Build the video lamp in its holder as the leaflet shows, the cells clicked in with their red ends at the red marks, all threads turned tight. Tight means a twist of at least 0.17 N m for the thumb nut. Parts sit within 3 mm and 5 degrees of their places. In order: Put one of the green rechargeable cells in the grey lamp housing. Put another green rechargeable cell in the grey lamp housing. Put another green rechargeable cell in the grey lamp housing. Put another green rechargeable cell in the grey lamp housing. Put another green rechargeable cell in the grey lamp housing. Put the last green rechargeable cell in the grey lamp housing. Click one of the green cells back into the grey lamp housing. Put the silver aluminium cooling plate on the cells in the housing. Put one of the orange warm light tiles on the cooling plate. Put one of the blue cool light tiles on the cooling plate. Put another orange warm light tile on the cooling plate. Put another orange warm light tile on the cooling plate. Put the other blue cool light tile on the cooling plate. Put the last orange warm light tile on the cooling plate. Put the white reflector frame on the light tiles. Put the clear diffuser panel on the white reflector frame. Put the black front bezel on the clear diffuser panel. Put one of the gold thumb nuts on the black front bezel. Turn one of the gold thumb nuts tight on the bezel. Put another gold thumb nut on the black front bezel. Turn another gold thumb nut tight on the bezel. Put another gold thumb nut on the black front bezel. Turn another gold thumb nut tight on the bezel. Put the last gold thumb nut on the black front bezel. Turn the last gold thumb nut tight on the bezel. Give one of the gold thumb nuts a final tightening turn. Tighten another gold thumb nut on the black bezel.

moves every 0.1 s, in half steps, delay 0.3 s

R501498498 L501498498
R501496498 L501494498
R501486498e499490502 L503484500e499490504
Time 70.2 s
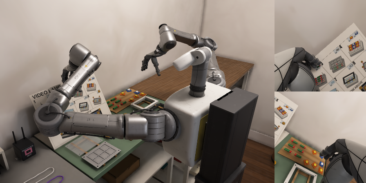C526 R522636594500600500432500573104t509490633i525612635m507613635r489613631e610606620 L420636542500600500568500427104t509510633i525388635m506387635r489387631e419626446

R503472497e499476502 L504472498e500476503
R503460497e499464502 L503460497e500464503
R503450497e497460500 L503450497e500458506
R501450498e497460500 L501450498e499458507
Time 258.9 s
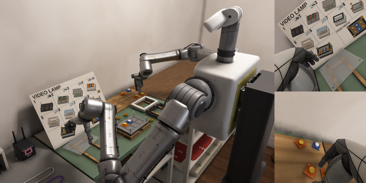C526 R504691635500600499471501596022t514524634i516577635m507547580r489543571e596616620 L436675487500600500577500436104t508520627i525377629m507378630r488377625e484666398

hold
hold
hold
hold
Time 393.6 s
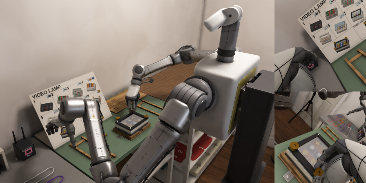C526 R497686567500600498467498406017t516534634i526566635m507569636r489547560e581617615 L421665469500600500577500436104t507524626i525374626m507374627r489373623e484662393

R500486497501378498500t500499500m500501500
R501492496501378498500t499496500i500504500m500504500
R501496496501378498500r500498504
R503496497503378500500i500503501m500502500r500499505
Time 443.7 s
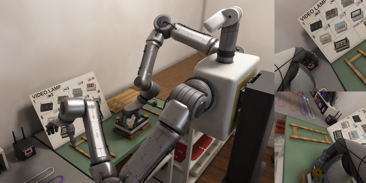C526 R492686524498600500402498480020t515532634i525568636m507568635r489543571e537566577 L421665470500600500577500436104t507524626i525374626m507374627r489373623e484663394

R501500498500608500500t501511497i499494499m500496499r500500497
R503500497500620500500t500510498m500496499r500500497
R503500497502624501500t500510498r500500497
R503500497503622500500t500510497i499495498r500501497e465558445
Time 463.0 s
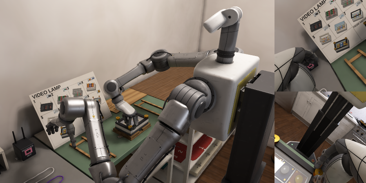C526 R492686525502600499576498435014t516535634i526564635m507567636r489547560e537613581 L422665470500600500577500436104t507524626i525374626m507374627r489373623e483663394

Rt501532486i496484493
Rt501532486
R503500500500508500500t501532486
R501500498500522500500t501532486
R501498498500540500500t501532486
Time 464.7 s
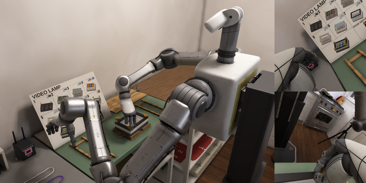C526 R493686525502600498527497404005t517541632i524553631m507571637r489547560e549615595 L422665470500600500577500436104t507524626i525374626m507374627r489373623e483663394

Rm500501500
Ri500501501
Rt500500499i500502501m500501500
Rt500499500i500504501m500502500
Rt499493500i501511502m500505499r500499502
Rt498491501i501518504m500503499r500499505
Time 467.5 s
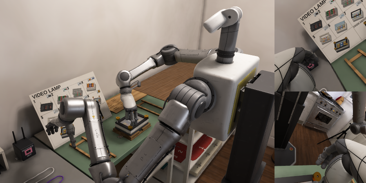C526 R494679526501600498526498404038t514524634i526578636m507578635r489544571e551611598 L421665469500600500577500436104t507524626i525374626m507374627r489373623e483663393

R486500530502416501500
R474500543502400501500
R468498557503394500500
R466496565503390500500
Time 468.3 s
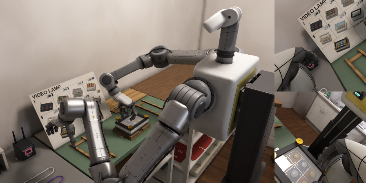C526 R486680541502600498597498477038t514524634i526578636m507578635r489544571e531605574 L421665469500600500577500436104t507524626i525374626m507374627r489373623e483663393

R465540567503390503500
R471548556503394503500
R480548543503400503500
R488536527502422501500
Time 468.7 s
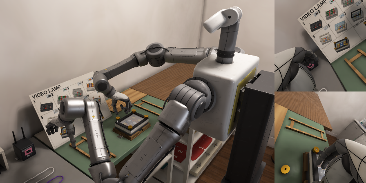C526 R477684556502600500584499554038t514524634i526578636m507578635r489544571e527600567 L421665469500600500577500436104t507524626i525374626m507374627r489373623e483663394

R497522513502452501500
R500510506502478501500
hold
hold
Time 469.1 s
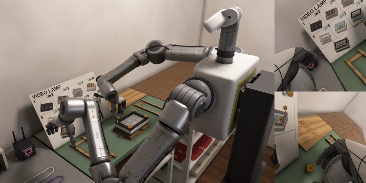C526 R473693563501600501536499593038t514524634i526578636m507578635r489544571e529597570 L421665470500600500577500436104t507524626i525374626m507374627r489373623e483663393

R502504510t500501500i500498500m500499500
R503512521t501504500i500495500m500495500
R502522525500500503500i500494500
R502530523t501504500i500494500m500495500
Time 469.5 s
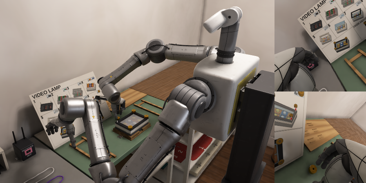C526 R472694564501600502530498595038t514524634i526578636m507578635r489544571e529597570 L421665469500600501577500436104t507524626i525374626m507374627r489373623e483663393

R501526514t501504500i500494500m500495500
R503518505i500494500m500495500
R503506500t501504500i500494500m500495500
Rt501504500i500494500m500495500
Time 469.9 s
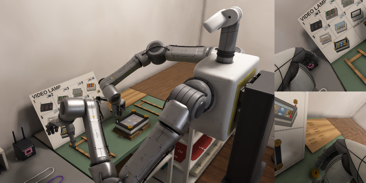C526 R472699569500600502530498595027t515528634i526571636m507572635r489544571e529601571 L421665470500600500577500436104t507524626i525374626m507374627r489373623e483663394

Rt500501500i500499499m500495500
R504498501t500503499i499497499m500499499
Rt501510497i499495498m500497498r500500498
Rt502516496i499492498m499495497r500500497
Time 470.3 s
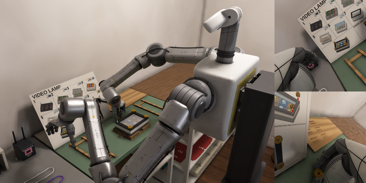C526 R472701569500600502530498595019t515530634i526565636m507566636r489544571e529602571 L421665469500600501577500436104t507524626i525374626m507374627r489373623e484663393

Rt501515496r500500497
Rt501515496i498492497m500493497r500500497
R503494500t501514496i498492497m500493497r500500497
R503480500t501514496r500500497
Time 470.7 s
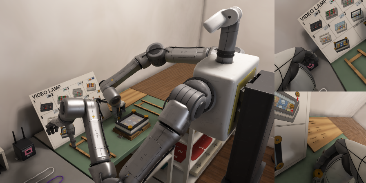C526 R472701569500600502530498595016t516532634i526564636m507566635r489544569e529602571 L421665470500600500577500436104t507524626i525374626m507374627r489373623e483663393

R504462498500494500500t501511497i499494498m500495498r500501497
R505434491500470500500t501511497r500501497
R507414482500440500500t500511497r500501497
R509418468500412500500t501513497i499493498m499494498r500501497e522390524
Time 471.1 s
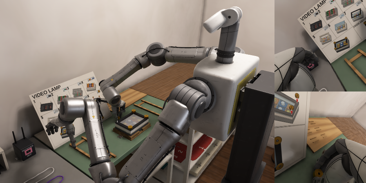C526 R472699569500600502530498595016t516532634i526564635m507566635r489544565e530598572 L421665469500600500577500436104t507524626i525374626m507374627r489373623e483663393

R510438454500394500500t501515496m499493498e528402523
R514466443500386500500t501517495i498492497m499492497r500501499
R515486439498384499500t501516495r500501499
R515498439498386499500t501516495
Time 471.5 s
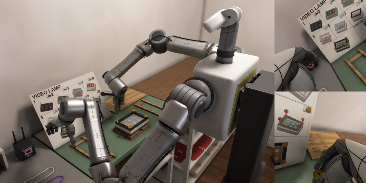C526 R473683564499600502481498598016t516532634i526563635m507566635r489545561e535577577 L421665469500600501577500436104t507524626i525374626m507374627r489373623e484663393

R512500439500386500500t501516495
R512500445500386500500t501516495e524476521
R510500457497392500500t501516495e515470504
R506498474497420500500t500516495
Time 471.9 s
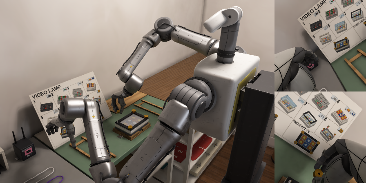C526 R475680551499600501413498550016t516533634i526563635m506566635r489546560e541568583 L421665470500600501577500436104t507524626i525374626m507374627r489373623e484663394

R505498488497452500500t500516495
R503498497497478500500t500516495
Rt500516495
R502498501t500516495
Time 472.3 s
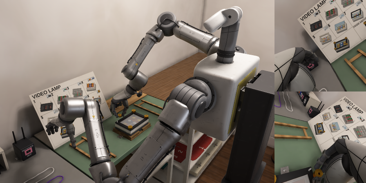C526 R477680543499600500401499484016t516533634i525564635m506566635r489546560e543562582 L421665469500600500577500436104t507524626i525374626m507374627r489373623e484663393

Rt500516495
Rt500516495
Rt500516495
R501500498t500516495
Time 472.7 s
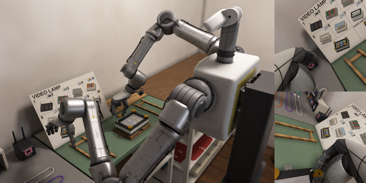C526 R477680543499600499402499479016t516533634i525563635m506566635r489546560e543562582 L421665470500600500577500436104t507524626i525374626m507374627r489373623e484663393

Rt500516495
Rt500516495
R504498498t499516495
Rt499516495
Rt499516495i499492498
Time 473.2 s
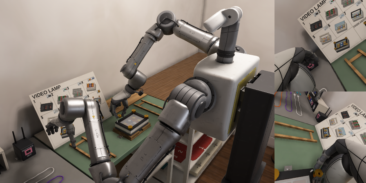C526 R476681542499600499402499479016t516533634i525563635m506566635r489546560e542562582 L421665469500600500577500436104t507524626i525374626m507374627r489373623e484663393

R501500498t499516495
R498500493t499516495
R495502488502500501500t499516495
R490506484t499516495
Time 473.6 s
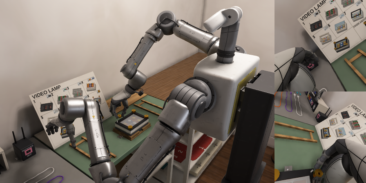C526 R476681542499600499402498479016t516533634i526563636m506566635r489546560e542562582 L421665469500600500577500436104t507524626i525374626m507374627r489373623e484663393

R492510485t499516495
R495508491t499516495
R500506497t499516495
R504508498t499516495
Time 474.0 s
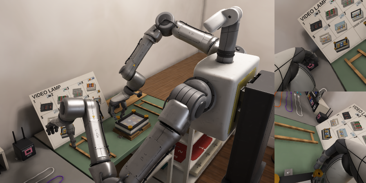C526 R474682539498600500402498479016t516533634i526563636m506566635r489546560e540564580 L421665469500600500577500436104t507524626i525374626m507374627r489373623e484663393

R506508500t499516495
R504506501t499516495
R503504500t498516495
Rt498516495
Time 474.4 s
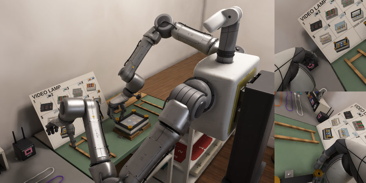C526 R474684539498600500402498479016t516533634i526563636m506566635r489546560e539566580 L421665470500600500577500436104t507524626i525374626m507374627r489373623e484663393

Rt498516495
Rt498516495
Rt498516495
Rt498516495
Rt498516495
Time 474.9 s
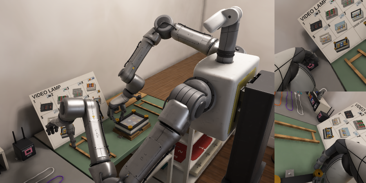C526 R474685539498600500402498479016t516533634i526563636m506566635r489546560e539567580 L421665469500600500577500436104t507524626i525374626m507374627r489373623e484663393

R504498501t498516495
Rt498516495
Rt498516495
Rt498516495
Rt498516495
Rt498516495
R504502501t498516495
R504506501500504500500t498516495
R503506500500524500500t498516495
R503504500500550500500t497515495e497536510
R503504500500582500500t497516495
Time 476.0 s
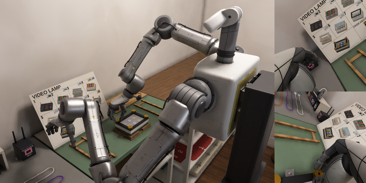C526 R474686539498600499402498480015t516533634i526563636m506566635r489546560e539568581 L421665469500600501577500436104t507524626i525374626m507374627r489373623e484663393

R502504501502608501500t497515495e464546465
R502502501503622500500t497516495
R502502501503624500500t497516495
R503502503501622498500t497516495
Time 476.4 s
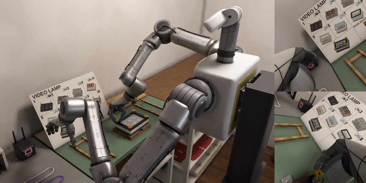C526 R473686539498600500406498534015t516533634i526563636m506566635r489546560e536576580 L422665470500600500577500436104t507524626i525374626m507374627r489373623e484663393

R503502503500622500500t497516495
R504502501500622500500t497516495
R504502501501624498500t497516496
R504502501501624498500t497516495
